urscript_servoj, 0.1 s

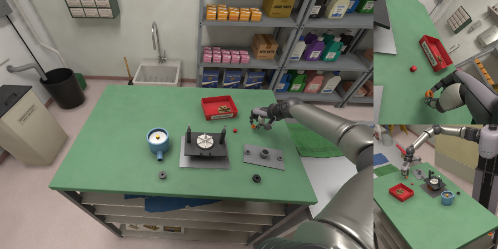R joints 106 82 51 74 -64 -33 -27, 495 -492 37, 0 0 -100, 100 9 0, 6, tips 13 26 104, 13 51 106, 5 37 56, -8 35 50. Torso joints 824. Base. Head -22 48. Camera 124 -33 616, 62 -25 -74, -38 -93 0
servoj([1.8556, 1.4271, 0.8850, 1.2871, -1.1136, -0.5840, -0.4715])
rq_move(238)
set_thumb([0.013, 0.026, 0.104])
set_index([0.013, 0.051, 0.106])
set_middle([0.005, 0.037, 0.056])
set_ring([-0.008, 0.035, 0.050])
set_torso([0.824])
set_base([0.000, 0.000, 0.0000])
set_head([-0.3855, 0.8369])

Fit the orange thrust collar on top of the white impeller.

servoj([2.0454, 1.5179, 0.9131, 1.4578, -1.4203, -0.7472, -0.1748])
rq_move(255)
set_thumb([0.013, 0.033, 0.103])
set_index([0.014, 0.044, 0.103])
set_base([0.000, 0.000, 0.0001])
